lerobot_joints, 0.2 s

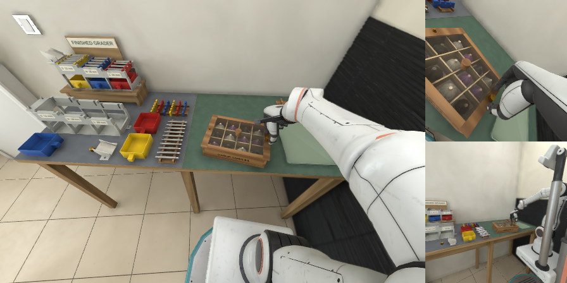R joints 3 -18 131 -6 35 -26, 507 -5 99, 0 -13 -99, 99 17 -3, 23, tips 21 35 177, 22 98 178, 9 61 102, -14 57 91, -31 57 81. Torso joints 373. Base. Camera 16 168 614, 63 10 -77, 16 -99 0
{"j1.pos": 2.6, "j2.pos": -17.8, "j3.pos": 131.3, "j4.pos": -6.3, "j5.pos": 35.3, "j6.pos": -25.8, "grip.pos": 17, "thumb_x.pos": 21.3, "thumb_y.pos": 35.0, "thumb_z.pos": 176.8, "index_x.pos": 21.7, "index_y.pos": 98.4, "index_z.pos": 178.2, "middle_x.pos": 9.1, "middle_y.pos": 60.7, "middle_z.pos": 102.5, "ring_x.pos": -14.1, "ring_y.pos": 56.8, "ring_z.pos": 91.5, "little_x.pos": -30.9, "little_y.pos": 56.5, "little_z.pos": 81.3, "t1.pos": 372.6, "forward.pos": 0.0, "left.pos": 0.0, "turn_left.pos": 0.0}

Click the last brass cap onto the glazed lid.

{"j1.pos": 2.4, "j2.pos": -19.0, "j3.pos": 129.6, "j4.pos": -7.7, "j5.pos": 38.7, "j6.pos": -26.1, "grip.pos": 17, "thumb_x.pos": 21.3, "thumb_y.pos": 35.2, "thumb_z.pos": 176.8, "index_x.pos": 21.6, "index_y.pos": 97.9, "index_z.pos": 178.1, "middle_x.pos": 9.1, "middle_y.pos": 61.7, "middle_z.pos": 105.5, "ring_x.pos": -14.1, "ring_y.pos": 56.7, "ring_z.pos": 93.6, "little_x.pos": -30.1, "little_y.pos": 56.5, "little_z.pos": 82.8, "t1.pos": 372.6, "forward.pos": 0.0, "left.pos": 0.0, "turn_left.pos": 0.0}
